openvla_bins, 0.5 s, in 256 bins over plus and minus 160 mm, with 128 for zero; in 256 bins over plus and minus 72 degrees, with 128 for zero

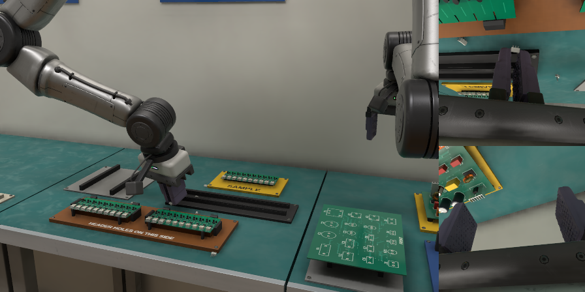R 364 -22 899, 7 92 38, -83 -16 53, 94. L -91 100 911, 20 83 52, -78 -18 60, 7. Base. Camera 1186, 0 -96 -28

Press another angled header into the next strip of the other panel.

128 128 128 128 128 128 255 102 118 170 128 168 139 15 128 128 128
